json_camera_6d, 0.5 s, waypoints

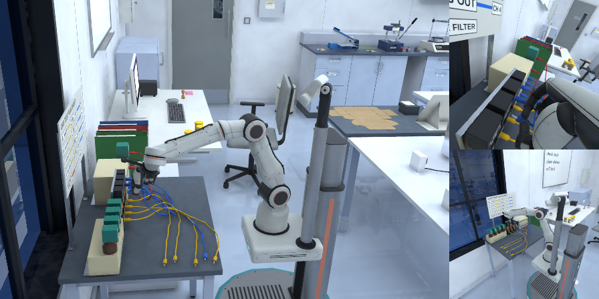R -393 186 1938, -34 87 37, -14 -43 89, 0, tips 24 57 154, 29 83 156, 9 64 89, -14 61 79, -32 59 72. Base. Camera 1109, 4 -92 -40
{"arm": {"position": [-0.393, 0.186, 1.938], "rotation": [-0.930, -0.250, -0.269, -0.142, -0.431, 0.891], "gripper": 0.000, "thumb": [0.024, 0.057, 0.154], "index": [0.029, 0.083, 0.156], "middle": [0.009, 0.064, 0.089], "ring": [-0.014, 0.061, 0.079], "little": [-0.032, 0.059, 0.072]}, "base": [0.000, 0.000, 0.000]}

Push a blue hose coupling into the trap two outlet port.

{"arm": {"position": [-0.386, 0.185, 1.939], "rotation": [-0.931, -0.247, -0.267, -0.141, -0.432, 0.891], "gripper": 0.000, "thumb": [0.031, 0.080, 0.140], "index": [0.030, 0.063, 0.144], "middle": [0.009, 0.064, 0.089], "ring": [-0.015, 0.061, 0.080], "little": [-0.030, 0.059, 0.073]}, "base": [0.000, 0.000, 0.000]}
